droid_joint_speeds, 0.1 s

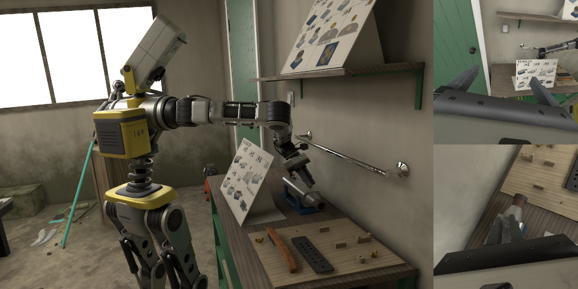R joints 78 72 -107 91 -124 85 133, 371 -549 126, -14 -58 -80, -97 23 1, 17. L joints 35 52 19 117 -73 85 -23, 403 257 519, 51 -80 -30, -86 -49 -14, 110. Torso joints 469. Base. Camera -710 -820 552, 82 53 -21, 53 -84 -9

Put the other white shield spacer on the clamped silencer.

[-0.06, -0.04, -0.01, -0.06, -0.01, -0.06, 0.03, 1.00, 0.00, 0.00, 0.00, 0.00, 0.00, 0.00, 0.00, 0.00, 0.000, 0.000, 0.000, 0.00]
